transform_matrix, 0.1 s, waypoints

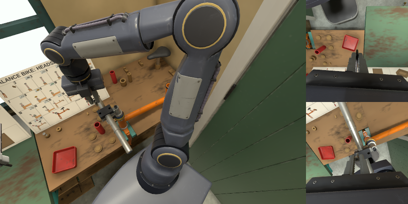R 368 -158 1073, 1 1 -100, -56 -83 -1, 12. L 401 140 1081, 0 0 -100, 37 93 0, 5. Base. Camera 16 -55 1512, 34 -43 -83, -78 -62 0
right matrix: 0.826 -0.563 0.007 0.368 -0.563 -0.826 0.006 -0.158 0.002 -0.009 -1.000 1.073; gripper: 0.012
left matrix: -0.929 0.371 -0.002 0.401 0.371 0.929 -0.003 0.140 0.000 -0.004 -1.000 1.081; gripper: 0.005
base: 0.000 0.000 0.000

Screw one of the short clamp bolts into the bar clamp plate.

right matrix: 0.846 -0.534 -0.001 0.336 -0.534 -0.846 0.001 -0.182 -0.001 -0.001 -1.000 1.060; gripper: 0.000
left matrix: -0.926 0.377 0.001 0.401 0.377 0.926 -0.003 0.140 -0.002 -0.002 -1.000 1.081; gripper: 0.000
